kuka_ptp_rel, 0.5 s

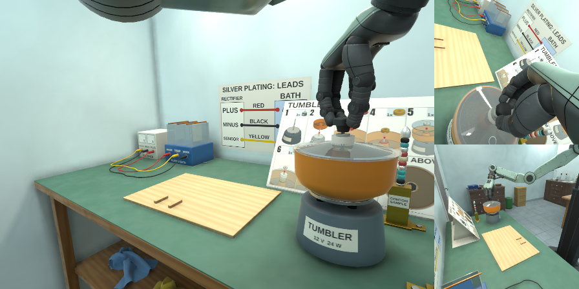R joints 23 52 57 37 -100 -73, 752 -147 239, 0 -1 -100, 51 86 0, 23, tips 19 34 149, 31 76 150, 8 76 150, -13 49 71. Torso joints 756. Camera 334 -336 272, 59 79 -18, 79 -61 -4

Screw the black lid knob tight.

PTP_REL {A1 -2.81, A2 -12.15, A3 23.89, A4 -14.97, A5 9.09, A6 39.14}
GRIP(7.6)
SET_index({index_x -0.1, index_y -1.7, index_z -0.4})
SET_middle({middle_x -0.8, middle_y -1.4, middle_z -0.3})
SET_ring({ring_x 0.0, ring_y 0.9, ring_z -1.9})
